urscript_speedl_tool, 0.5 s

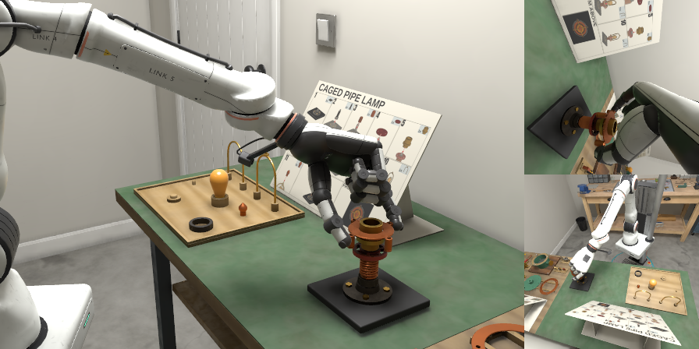R 174 416 868, 35 72 -60, 86 0 51, 62, tips 22 9 177, 21 121 178, 9 64 89, -15 61 80, -31 59 72. Camera 554, 0 35 94, 100 1 0

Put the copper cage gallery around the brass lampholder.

speedl(in_tool([0.012, 0.000, 0.012, 0.00, 0.00, 0.00]), a=5)
rq_move(169)
set_thumb([0.000, 0.000, 0.000])
set_index([0.000, 0.000, 0.000])
set_middle([0.000, 0.000, 0.000])
set_ring([0.000, 0.000, 0.000])
set_little([0.000, 0.000, 0.000])
